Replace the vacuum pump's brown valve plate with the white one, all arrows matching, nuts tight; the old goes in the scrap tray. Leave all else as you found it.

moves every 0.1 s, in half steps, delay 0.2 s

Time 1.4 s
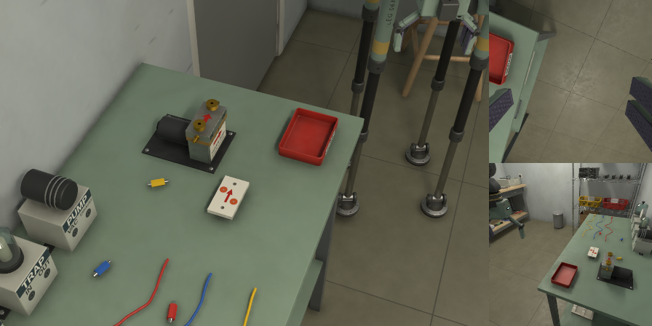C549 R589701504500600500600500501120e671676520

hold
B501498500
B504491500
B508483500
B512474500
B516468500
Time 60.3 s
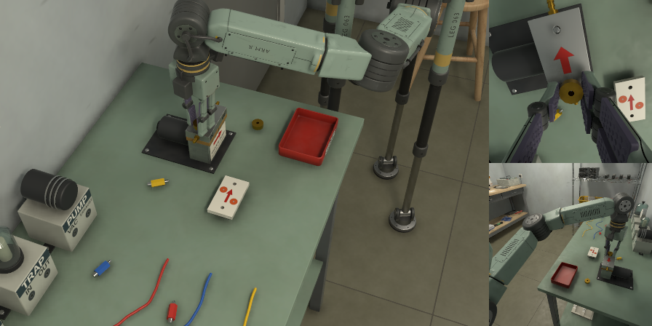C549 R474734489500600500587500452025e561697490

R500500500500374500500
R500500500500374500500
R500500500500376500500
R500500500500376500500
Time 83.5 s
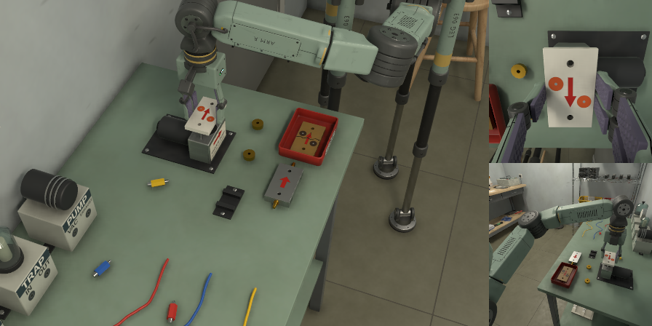C549 R477735496500600500407500536053e565694490

R500510500
R500510500
R500512500
R500512500
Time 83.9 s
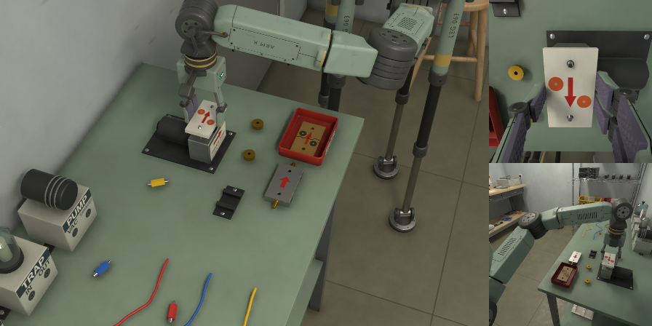C549 R477737496500600500407500537053e565695489

R500510500
R500510500
R500510500
R500512500
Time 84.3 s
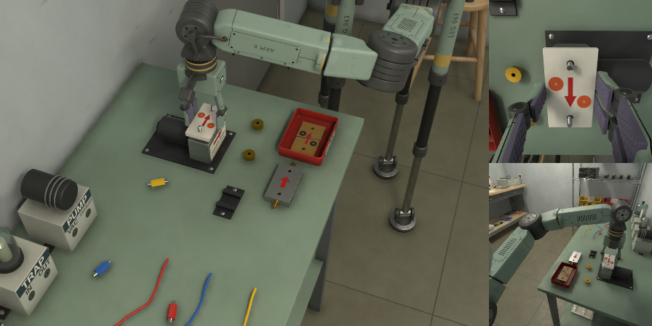C549 R477739496500600500407500536053e565696489

R500510500
R500510500
R500510500
R500508500
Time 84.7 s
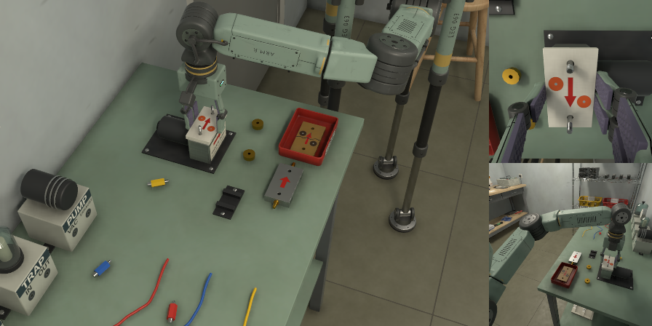C549 R477742496500600500407500536053e565697488

R502506499
hold
R500500500
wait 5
R500500500500500500515
hold
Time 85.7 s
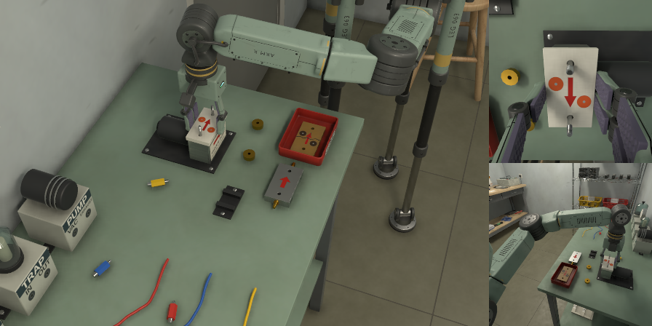C549 R477743496500600500407500536053e565698488

hold
hold
hold
hold
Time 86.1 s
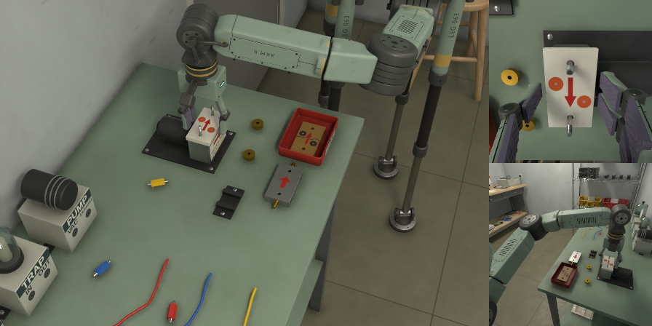C549 R477743496500600500407500536068e566698488

R502496499
R502474499
R505450496500500500504
R523438483
R549442467
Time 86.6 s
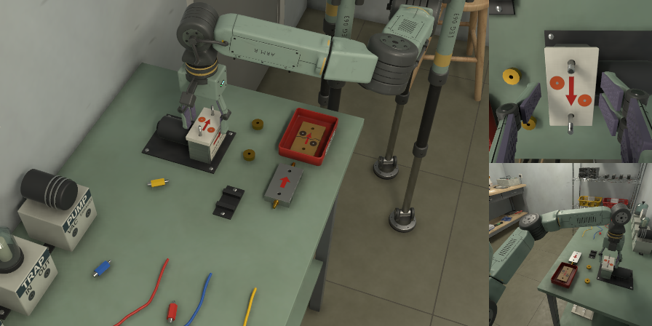C549 R477741496500600500407500536068e566697488

R572468450
R587496439
R589522439
R587534439
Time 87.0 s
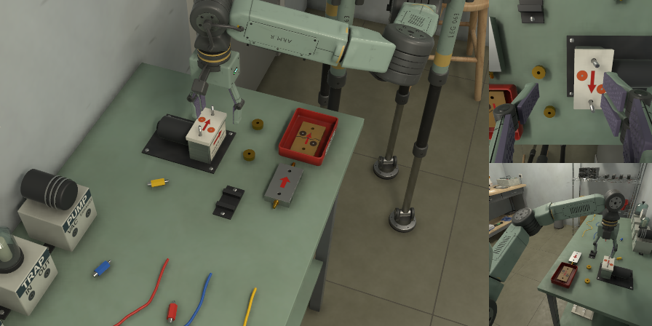C549 R486730490500600499407500536072e574692487

R585544440
R582550444
R570550451
R557544461e553534492
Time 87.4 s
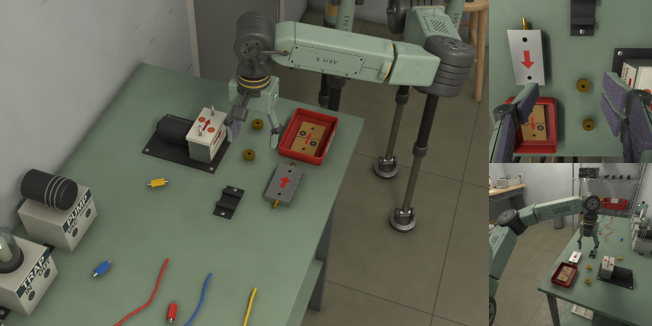C549 R505736477500600500407500536072e593695483

R539540474e534530493
R520532487
R508518494
R501506497
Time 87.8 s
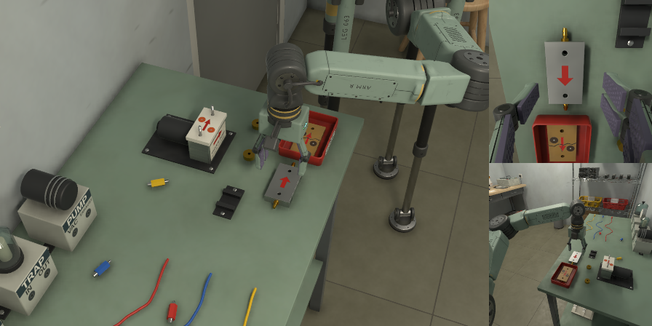C549 R517746468500600500407500536072e605702481

hold
hold
R501526502
R501550502
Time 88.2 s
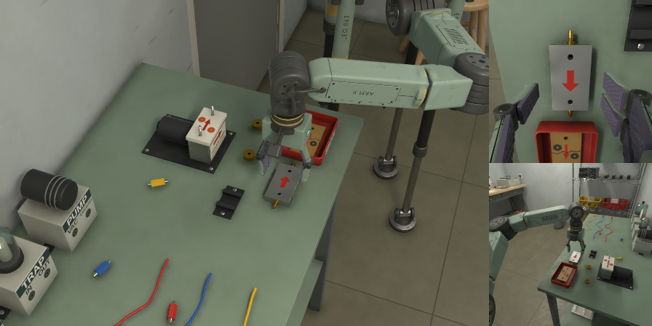C549 R518748468500600500407500536072e606703481

R500552500
R500536500
R501520502
hold
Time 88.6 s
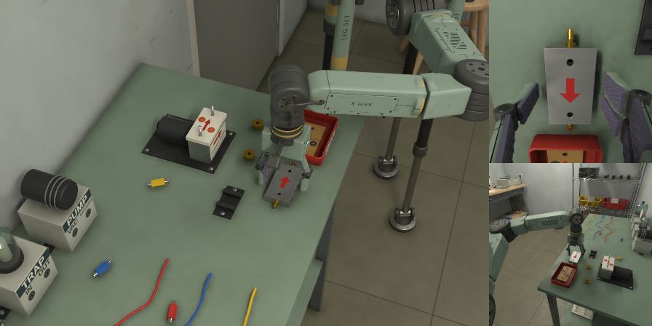C549 R518757468500600500407500536072e607707480

hold
R499500498500502500476
hold
hold
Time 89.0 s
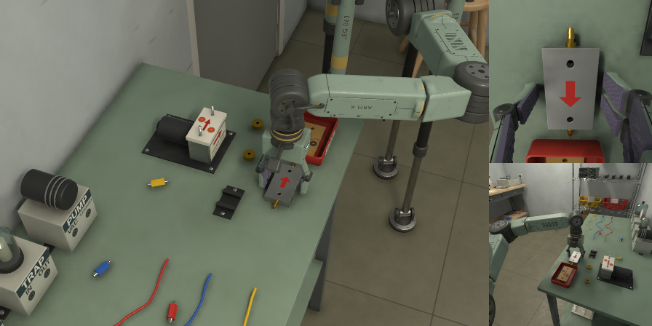C549 R518758468500600500407500537072e607708480

hold
hold
hold
hold
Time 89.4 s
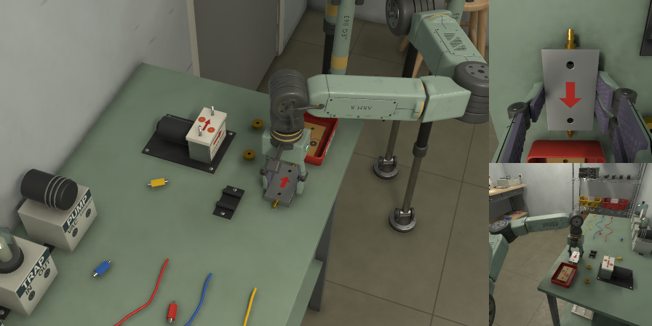C549 R518758468500600500407500537054e607708480

R500500500500500500492
hold
hold
hold
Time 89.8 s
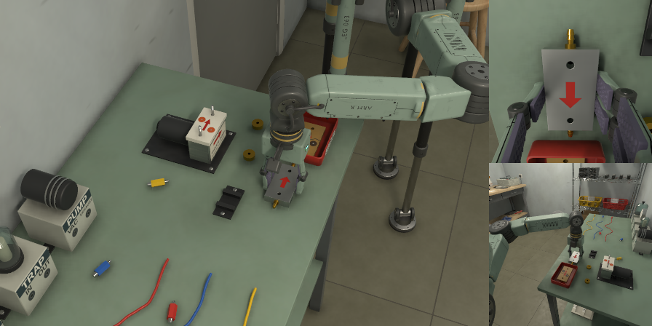C549 R518758468500600500407500537053e607708480

hold
R497474503
R492444506
R471422519
R450416535
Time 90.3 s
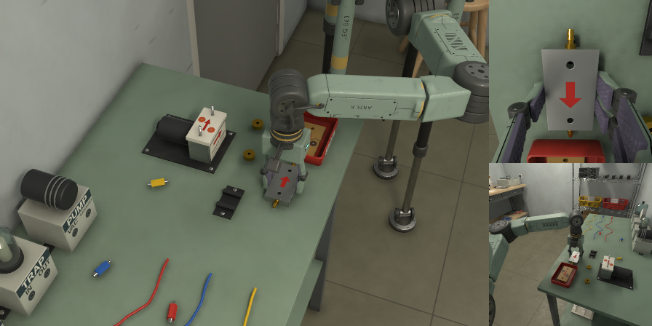C549 R518757468500600500407500537053e607707480

R432420548
R421432555
R417446559
R409454562
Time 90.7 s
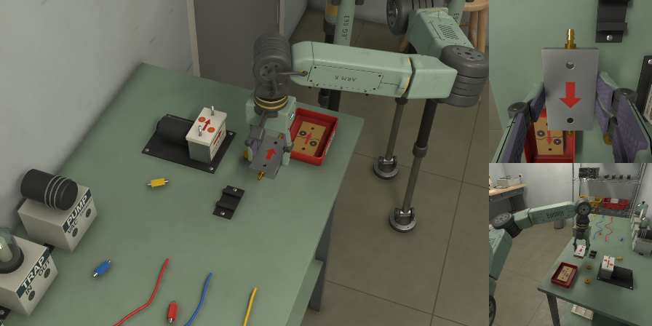C549 R508740474500600500407500537053e596698482

R415466560
R417474559
R430486549
R441496539e441504520
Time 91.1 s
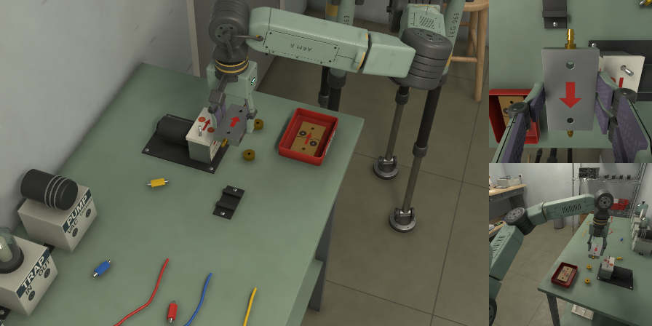C549 R490730487501600500407501537053e577692486

R462510523
R482518513
R494514505
hold
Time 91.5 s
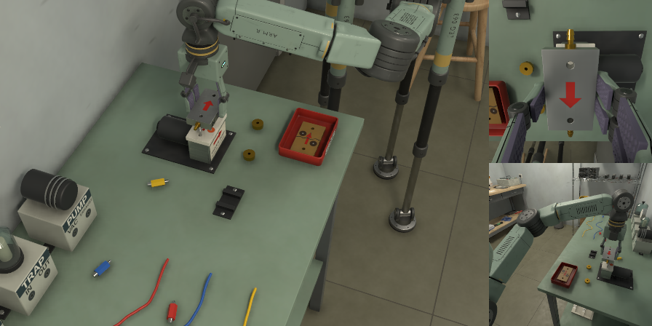C549 R478730496501600500407501537053e565692491

hold
hold
R500500500500498500500
hold
R500504500
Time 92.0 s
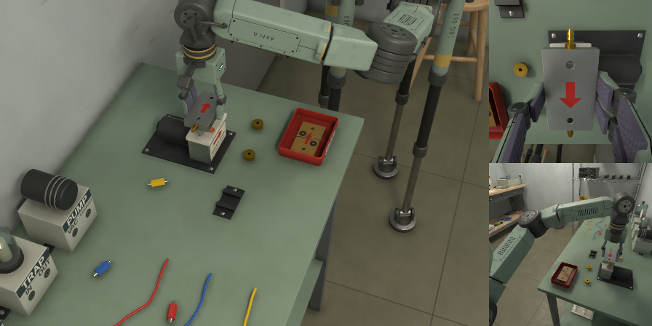C549 R477731496500600500407500537053e564693490

R502508499
R502510499
R500510500
R501510502
